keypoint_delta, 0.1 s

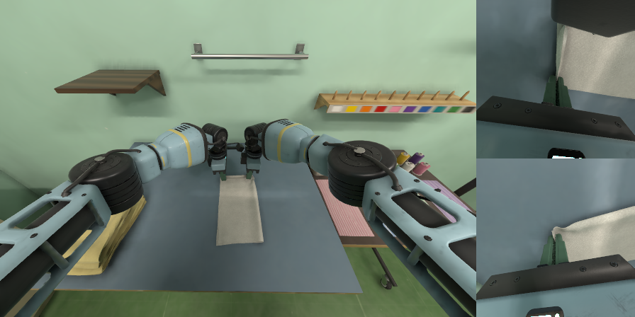R 46 515 446, -10 99 -3, 1 -2 -100, 3. L -61 516 438, 10 99 -5, 1 -5 -100, 3. Base. Head 0 43. Camera 531, 0 68 73, 100 0 0

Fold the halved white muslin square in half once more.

R501487483500499514500501505 L500488483500501506500499515 B500500500
